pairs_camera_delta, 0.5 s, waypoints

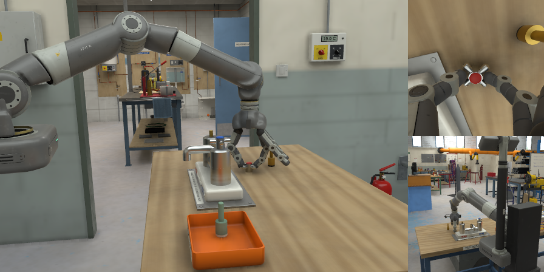R 152 85 1203, 2 98 19, 99 1 -16, 29, tips 0 -28 176, 30 120 161, 0 24 178, -30 120 161. Camera 349, -3 -98 -19

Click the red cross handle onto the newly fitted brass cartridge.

grip=-24 thumb thumb_x=+0 thumb_y=+15 thumb_z=-4 index index_x=+0 index_y=+3 index_z=-2 middle middle_x=+0 middle_y=-21 middle_z=-7 ring ring_x=+0 ring_y=+3 ring_z=-2
